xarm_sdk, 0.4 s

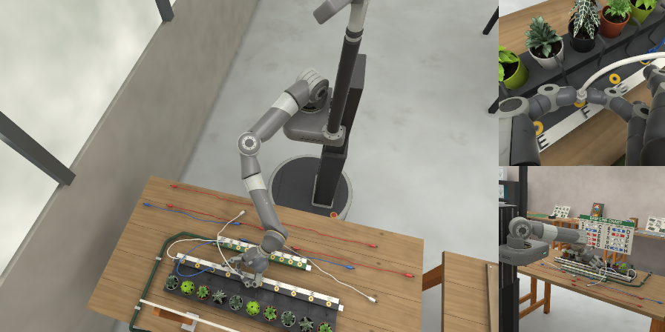R 230 799 70, 46 59 -66, 79 -62 0, 7, tips 0 -17 157, 30 95 176, 0 13 159, -30 95 176. Base. Camera -3 1033 1547, 19 -47 -86, -97 -23 -9
arm.set_servo_cartesian([230.3, 799.1, 70.1, 179.6, -48.6, 52.3])
arm.set_gripper_position(39)
arm.move_thumb(0.0, -17.4, 156.8)
arm.move_index(30.3, 94.5, 176.4)
arm.move_middle(0.0, 13.0, 159.4)
arm.move_ring(-30.3, 94.7, 176.0)
base.move(0.0, 0.0, 0.0)

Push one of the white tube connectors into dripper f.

arm.set_servo_cartesian([229.3, 799.4, 58.7, 179.6, -48.6, 52.3])
arm.set_gripper_position(0)
arm.move_thumb(0.0, -3.5, 148.6)
arm.move_index(30.3, 94.3, 176.5)
arm.move_middle(0.0, -11.6, 143.6)
arm.move_ring(-30.3, 94.4, 176.1)
